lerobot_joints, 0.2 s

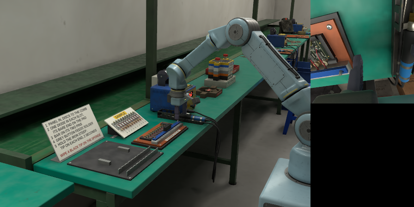R joints 19 43 6 87 -22 58 -27, 614 -156 36, 0 -1 -100, 0 -100 1, 72. Torso joints 378. Base. Camera -7 1282 546, 43 -86 -28, -89 -45 1
{"j1.pos": 19.1, "j2.pos": 42.7, "j3.pos": 5.8, "j4.pos": 87.5, "j5.pos": -21.6, "j6.pos": 58.5, "j7.pos": -27.0, "grip.pos": 100, "t1.pos": 377.9, "forward.pos": 0.0, "left.pos": 0.0, "turn_left.pos": 0.0}

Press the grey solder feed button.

{"j1.pos": 19.3, "j2.pos": 42.8, "j3.pos": 6.0, "j4.pos": 87.4, "j5.pos": -21.3, "j6.pos": 58.5, "j7.pos": -27.2, "grip.pos": 100, "t1.pos": 377.9, "forward.pos": 0.0, "left.pos": -0.2, "turn_left.pos": 0.0}
